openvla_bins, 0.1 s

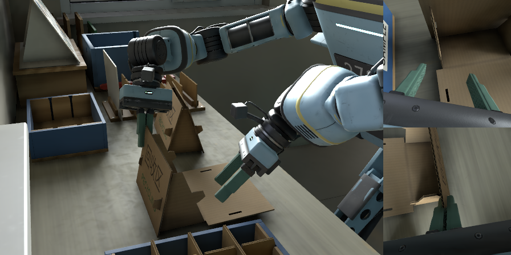R -105 32 954, -2 99 -15, -93 -8 -36, 2. L 59 113 828, -66 72 21, 5 -24 97, 73. Camera 1268, 0 -92 -40

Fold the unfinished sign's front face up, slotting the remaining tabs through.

126 127 127 131 130 125 1 140 124 134 122 139 133 196
